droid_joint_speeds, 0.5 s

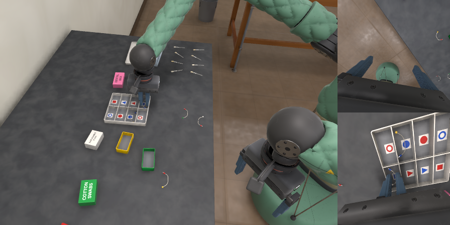R joints -53 126 38 95 110 -69 -26, 800 -484 18, 0 0 -100, 80 -59 0, 12. L joints 104 30 -89 95 102 -97 66, 789 44 186, 0 0 -100, 0 -100 0, 110. Torso joints 519. Camera 1123 148 721, -39 -56 -73, -84 53 4

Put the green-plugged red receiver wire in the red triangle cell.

[0.10, 0.00, 0.01, 0.04, 0.03, -0.08, 0.03, 0.85, 0.00, 0.00, 0.00, 0.00, 0.00, 0.00, 0.00, 0.00, 0.000]
